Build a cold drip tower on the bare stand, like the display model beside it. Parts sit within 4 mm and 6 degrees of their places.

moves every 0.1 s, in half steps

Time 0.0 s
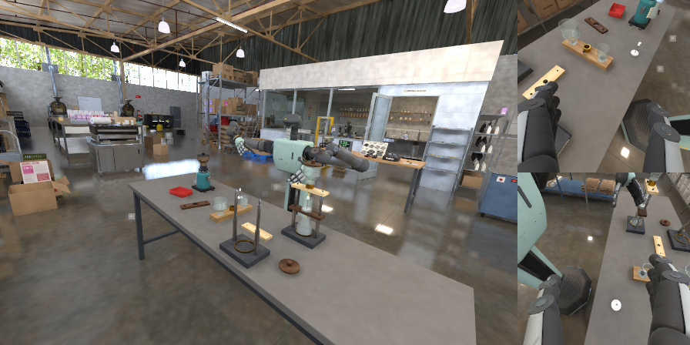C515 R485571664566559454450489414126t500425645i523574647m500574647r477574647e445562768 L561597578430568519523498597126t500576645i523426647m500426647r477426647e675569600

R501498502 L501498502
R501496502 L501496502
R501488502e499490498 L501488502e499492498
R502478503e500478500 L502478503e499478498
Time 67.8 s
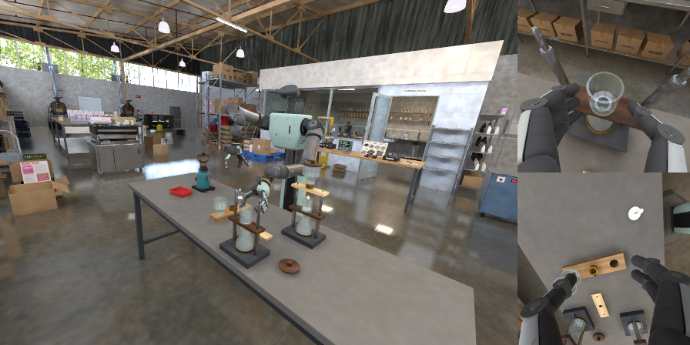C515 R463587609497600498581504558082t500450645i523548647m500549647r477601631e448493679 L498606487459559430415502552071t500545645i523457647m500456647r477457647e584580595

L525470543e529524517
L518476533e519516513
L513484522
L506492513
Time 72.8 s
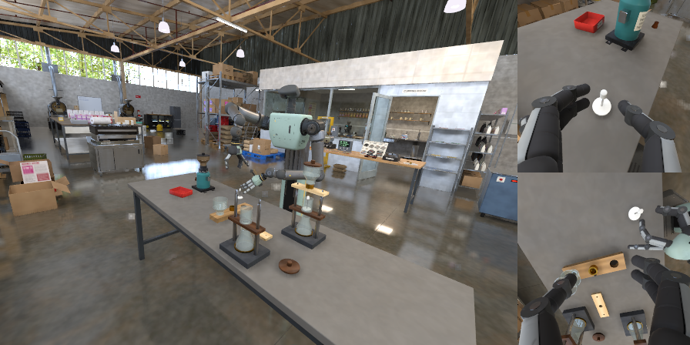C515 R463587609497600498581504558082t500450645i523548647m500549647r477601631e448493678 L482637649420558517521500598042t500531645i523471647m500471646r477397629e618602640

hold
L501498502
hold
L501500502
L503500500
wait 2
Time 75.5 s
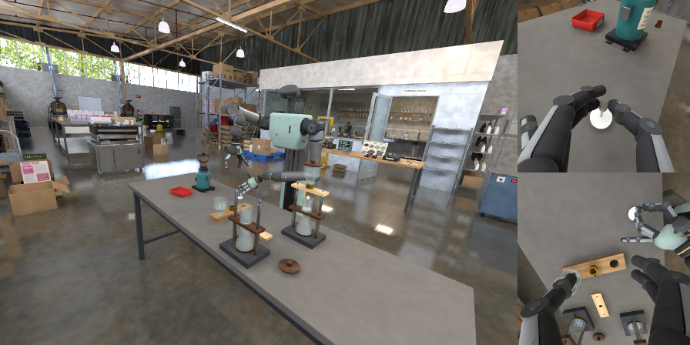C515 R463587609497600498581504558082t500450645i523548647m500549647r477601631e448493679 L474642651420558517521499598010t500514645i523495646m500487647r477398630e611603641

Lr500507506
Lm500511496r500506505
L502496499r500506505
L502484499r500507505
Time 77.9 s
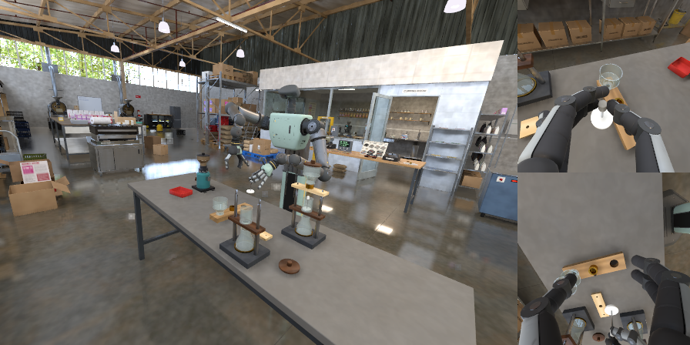C515 R463587609497600498581504558082t500450645i523548647m500549647r477601631e448493679 L497598568424558469461499592009t500513644i523498644m500486647r477413641e619592609

L497464405500480500500e465480456
L497464405500478500500
L497462402497476500500
L497462402497478500500
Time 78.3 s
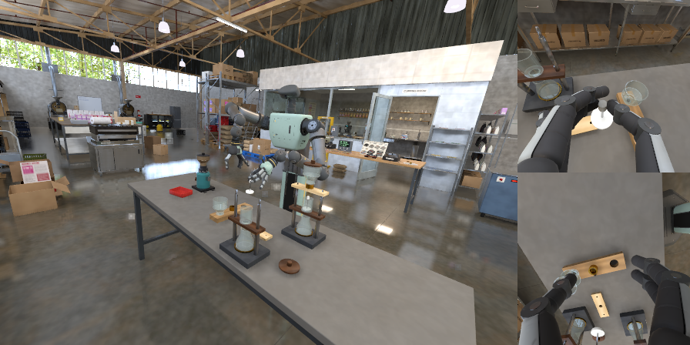C515 R463587609497600498581504558082t500450645i523548647m500549647r477601631e448493679 L496591546431558457447499585009t500513644i523498644m500486647r477413641e611588601

L497464402500478500500
L497468402500478500500e463468460
L499470401498478501500e467464460
L499472401498478501500e466464462
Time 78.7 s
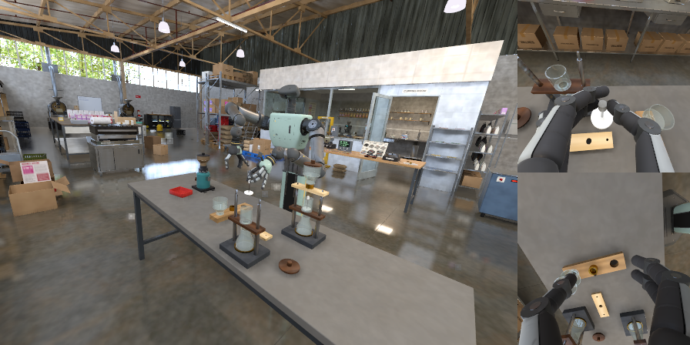C515 R463587609497600498581504558082t500450645i523548647m500549647r477601631e448493679 L495584523438558446434499575009t500513644i523498644m500486647r477413641e603581593

L498476399500478500500e464460462
L498478399500478500500e464456462
L498480399497478500500e464454462
L497484402497480500500t500493498m500513495e460450464
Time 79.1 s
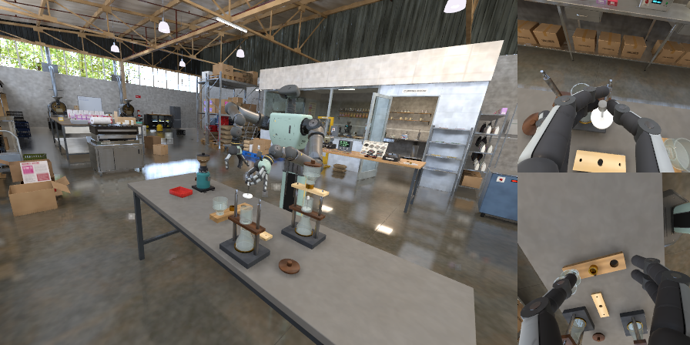C515 R463587609497600498581504558082t500450645i523548647m500549647r477601631e448493679 L495580500448558437423499563009t500513644i523498644m500486647r477413641e596572585

L499484403498480501500e457446466
L499492418498482501500e459452473
L499502440500486500500e466462482
L499516467500492500500
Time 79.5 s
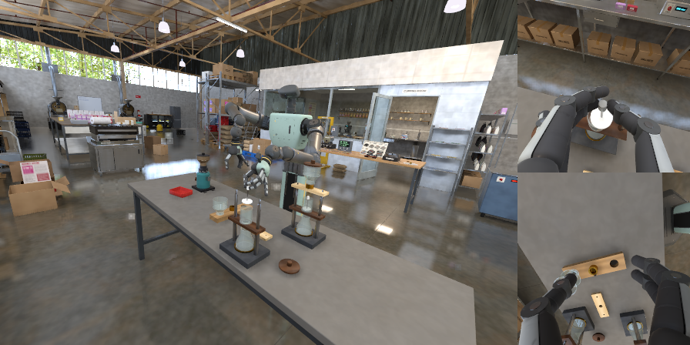C515 R463588609497600498581504558082t500450645i523548647m500549647r477601631e448493679 L495579481456558431415499553009t500513645i523498644m500486647r477413641e588563579

L499524488
L503516500497498500500
L502504503
hold
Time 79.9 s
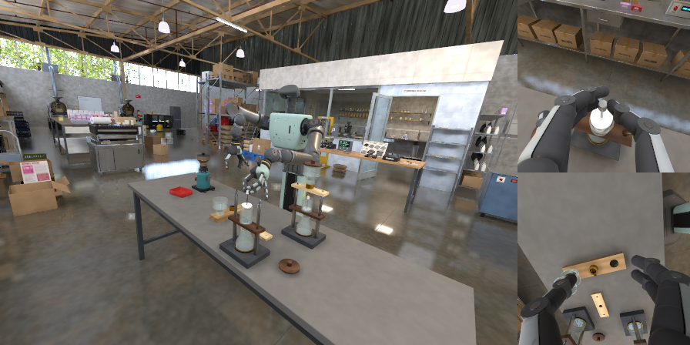C515 R463587609497600498581504558082t500450645i523548647m500549647r477601631e448493679 L495583479458557430414500552009t500513645i523498644m500486647r477413641e587562579

hold
hold
hold
L501496504
L499494506
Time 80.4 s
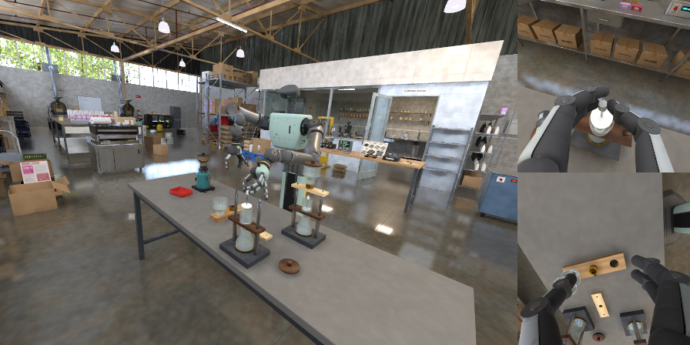C515 R463587609497600498581504558082t500450645i523548647m500549647r477601631e448493679 L495583479458557430414500552009t500513645i523498644m500486647r477413641e587562579

hold
hold
hold
L501500504
L500504507499500498500
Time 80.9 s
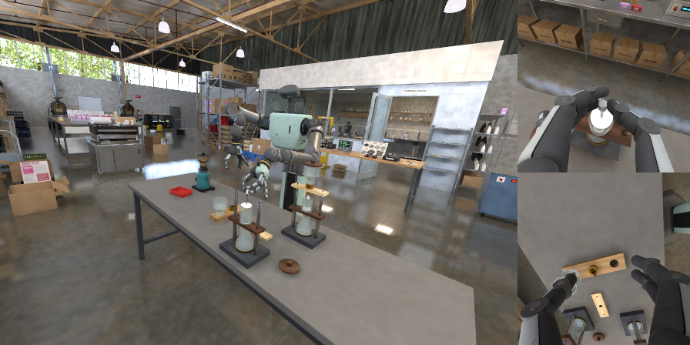C515 R463587609497600498581504558082t500450645i523548647m500549647r477601631e448493679 L494583480458557430414500551009t500513645i523498644m500486647r477413641e587563579

L501506509498500497500
L502508506
L501508504
L501508504
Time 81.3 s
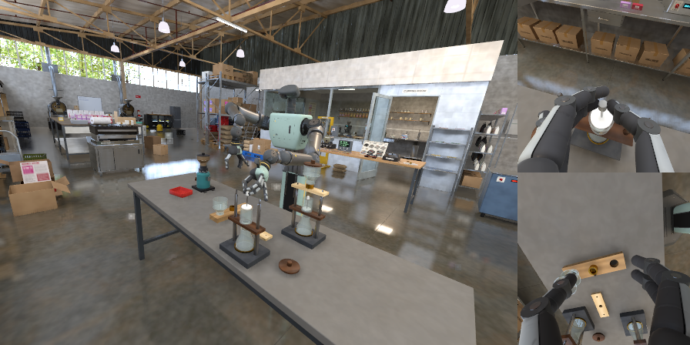C515 R463587609497600498581504558082t500450645i523548647m500549647r477601631e448493679 L494585480459557429414501551009t500513645i523498644m500486647r477413641e588563579

L501510504
L501510504
L501508504
L502508503
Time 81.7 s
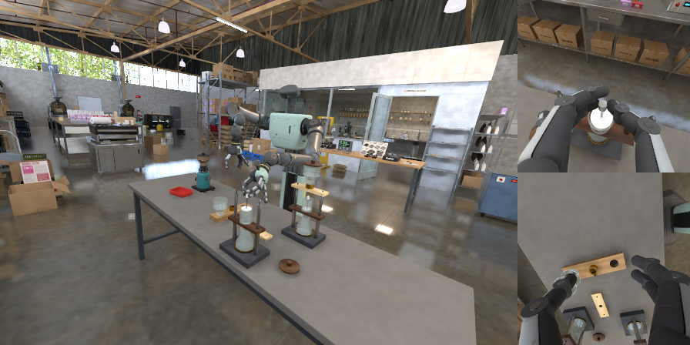C515 R463587609497600498581504558082t500450645i523548647m500549647r477601631e448493679 L494588480458557429414501552009t500513645i523498644m500486647r477413641e588564580

L502508503
L500508503
L500508503
L501506504
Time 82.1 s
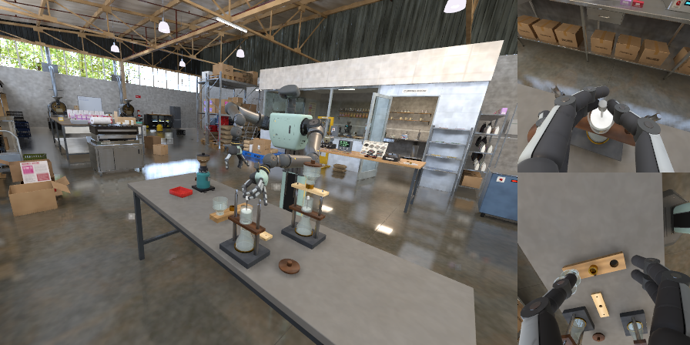C515 R463587609497600498581504558082t500450645i523548647m500549647r477601631e448493679 L494590480458557429414501551009t500513645i523498644m500486647r477413641e588565580

L501506504
L502508503
L502508503
L502508503
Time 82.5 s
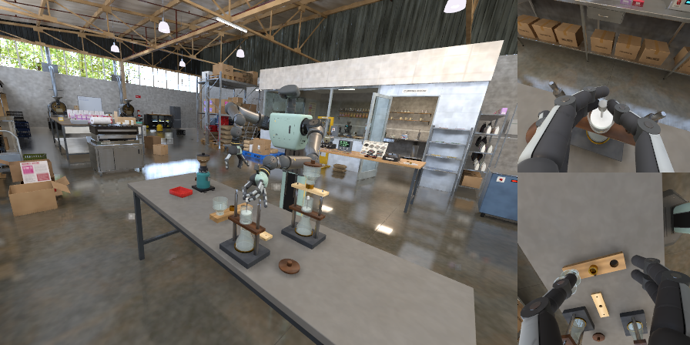C515 R463587609497600498581504558082t500450645i523548647m500549647r477601631e448493679 L495593480458557429414501551009t500513645i523498644m500486647r477413641e588565581

L500510503
L500510503
L501508504
L501508504
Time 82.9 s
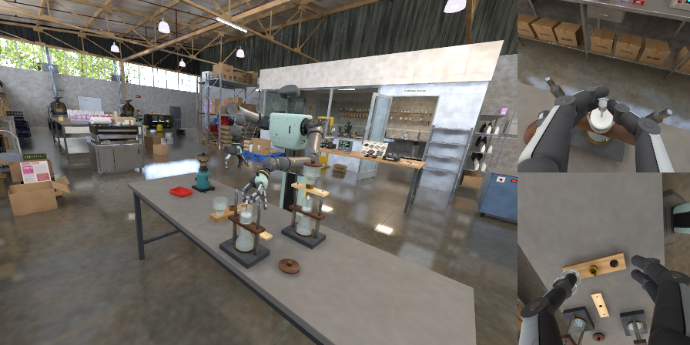C515 R463587609497600498581504558082t500450645i523548647m500549647r477601631e448493679 L494595480458557429414501551009t500513645i523498644m500486647r477413641e587566581

L501508504
L502508503
L502508503
L500508503m500514494
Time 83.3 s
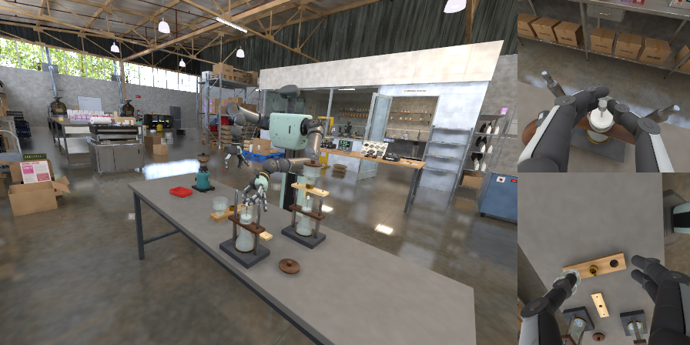C515 R463587609497600498581504558082t500450645i523548647m500549647r477601631e448493679 L495598480458557429414501552009t500513645i523498644m500486647r477413641e587567582

L500508503e495492496
L501508504
L502508503
L502508503
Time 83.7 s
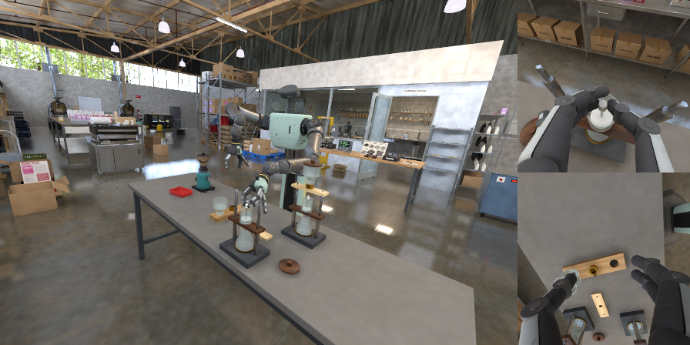C515 R463587609497600498581504558082t500450645i523548647m500549647r477601631e448493679 L494600480458557429414501552009t500513645i523498644m500487647r477413641e588566581

L501508504
L501506504
hold
hold
hold
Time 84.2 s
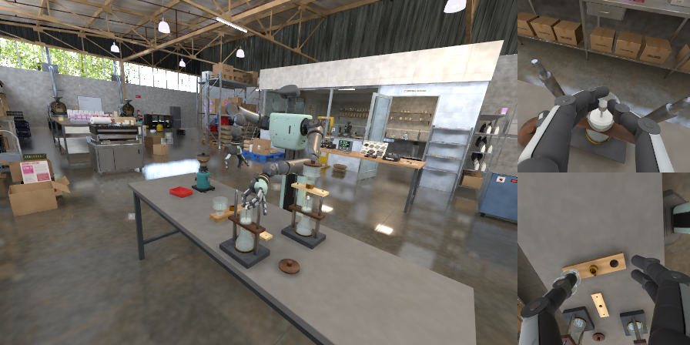C515 R463587609497600498581504558082t500450645i523548647m500549647r477601631e448493679 L494602480458557429414501551009t500513645i523498644m500487647r477413641e587567582

L501498502t500494498m500511496
Lt500498499m500504499
Lt500501500m500499500
Li500499500
Lt500501500i500498500m500499500
Lt500501500
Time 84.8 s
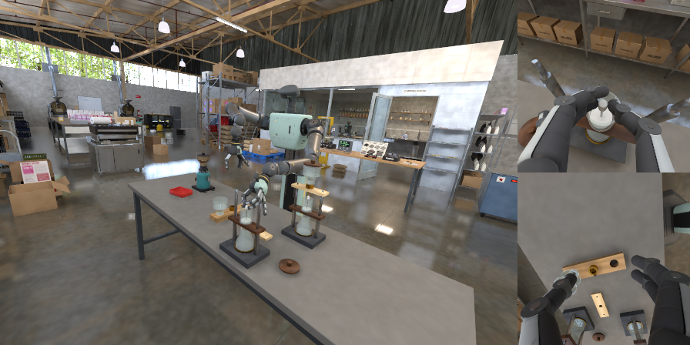C515 R463587609497600498581504558082t500450645i523548647m500549647r477601631e448493679 L494602480458557429414501551012t500515645i523497644m500485648r477413641e587567582

Lt500503499i500496500m500498499
L501494504t500507499i500490501m500494499r500496497
L501492504t500506500i500488502r500492494
L503486505t500503500i500489502m500497500r500488491
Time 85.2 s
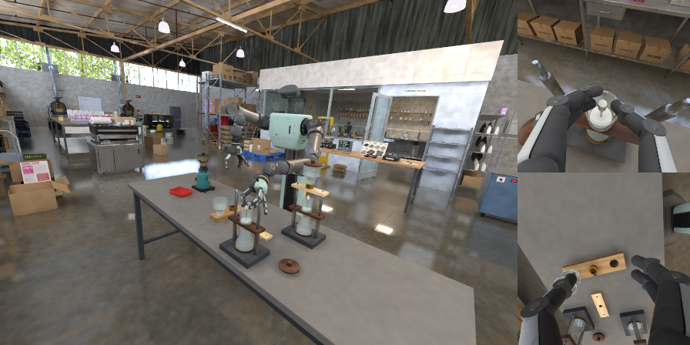C515 R463587609497600498581504558082t500450645i523548647m500549647r477601631e448493679 L494601481458557429414501552022t500520645i523488645m500480647r477408638e587567582

L507478510t500501500i500492502m500501500
L510470518r500492494
L520464535
L531458554r500497497
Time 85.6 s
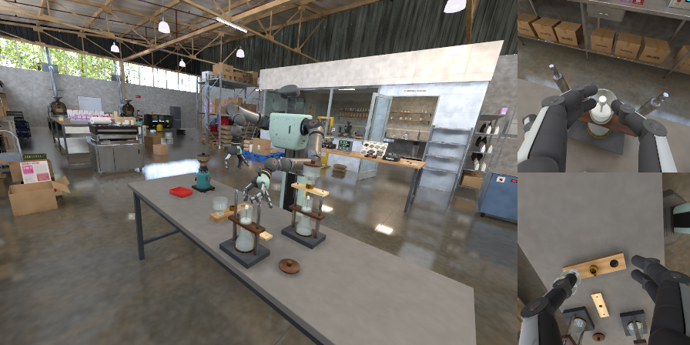C515 R463587609497600498581504558082t500450645i523548647m500549647r477601631e448493679 L498595486459557429414501551021t500520645i523482646m500481647r477399631e592569582

L533442558e545518508
L530424550r500497497e528506502
L521408530e500496497
L511400509e474486491
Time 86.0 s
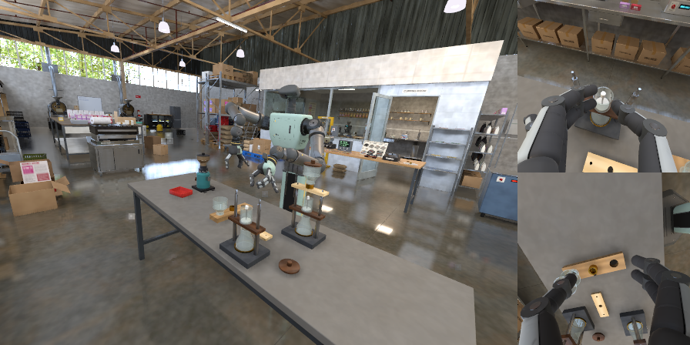C515 R463587609497600498581504558082t500450645i523548647m500549647r477601631e448493679 L504578494459557429414501551021t500520645i523482646m500482647r477400631e599572584

L520404483502498499500e468476486
L539418465502494499500e477472482
L557436453500490500500e492472479
L569452442500488500500e505472479
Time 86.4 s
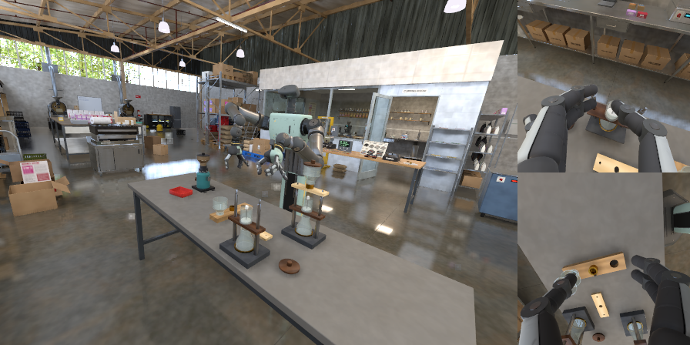C515 R463588609497600498581504558082t500450645i523548647m500549647r477601631e448493679 L513563485463557427412501547021t500520645i523482646m500482647r477400631e595567580

L574460439501488502500e510470479
L576462437501486502500e513466476
L574464439500486500500e514464475
L571462438500488500500e513460476
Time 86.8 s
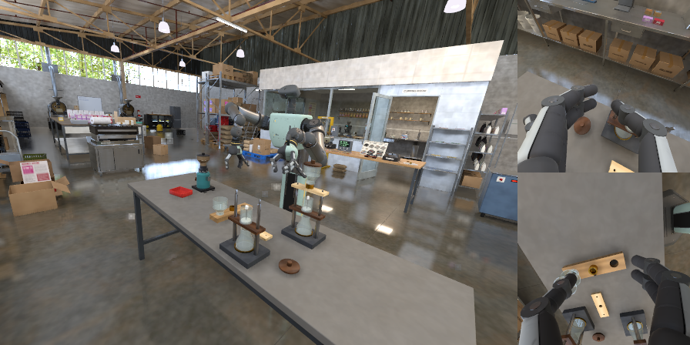C515 R463587609497600498581504558082t500450645i523548647m500549647r477601631e448493679 L530555471469558424407501538021t500520645i523482646m500482647r477400631e598560576

L573462440500488500500e513458476
L573462440500488500500e513454476
L569464442498488501500e511454478
L562466449498488501500e511456480
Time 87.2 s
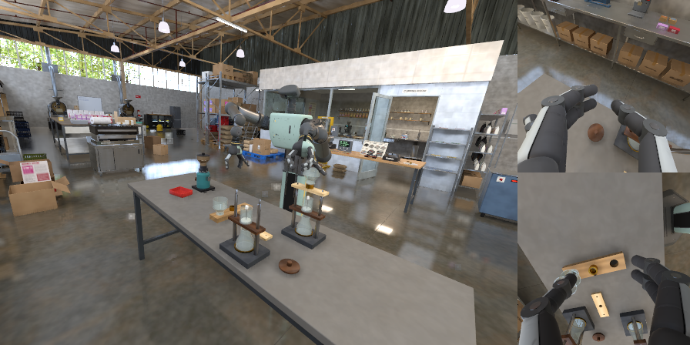C515 R463587609497600498581504558082t500450645i523548647m500549647r477601631e448493679 L545548457476558422405500530021t500520645i523482646m500482647r477400631e601551571

L546474465500492500500
L531480478499494498500
L513488491
hold
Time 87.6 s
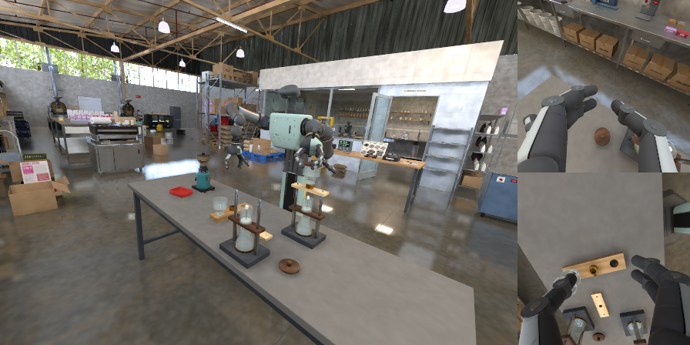C515 R463587609497600498581504558082t500450645i523548647m500549647r477601631e448493679 L551545452479558421404500526021t500520645i523482646m500482647r477400631e602546569

hold
hold
B502503500
B505510500
B509518500
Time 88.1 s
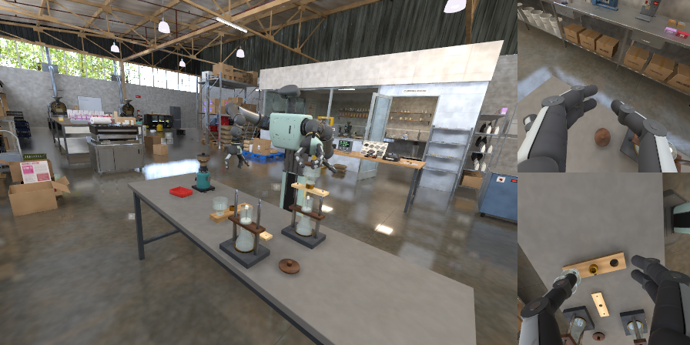C515 R464587608497600497581504558082t500450645i523548647m500549647r477601631e448493677 L551544451479557421403501526021t500520645i523482646m500482647r477400631e603546567

B513525500
L507504495501500502500 B516532500
B519539500
B522545500
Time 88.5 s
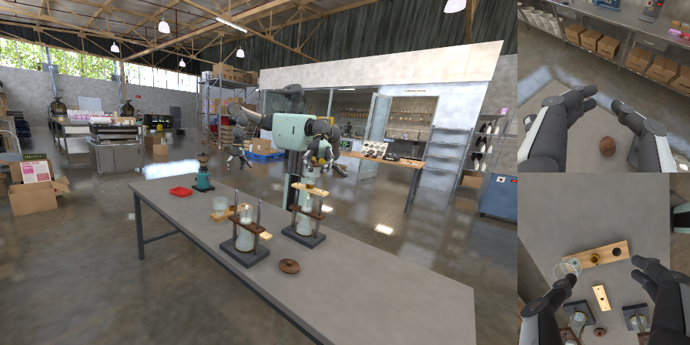C515 R470588593497600498581504558082t500450645i523548647m500549647r477601631e454493663 L557545436479558421403500526021t500520645i523482646m500482647r477400631e609546553

L502498503 B525549500
B527553500
B529558500
B530560500
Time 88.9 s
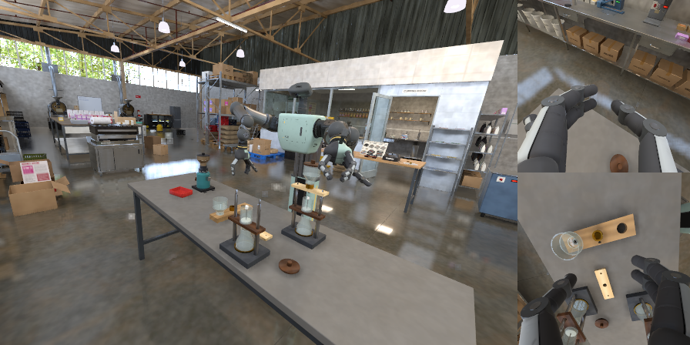C515 R480587569497600498581504558082t500450645i523548647m500549647r477601631e464493639 L567545412479558421403500526021t500520645i523482646m500482647r477400631e619546529

B531561500
B532562500
B532562500
B531562500
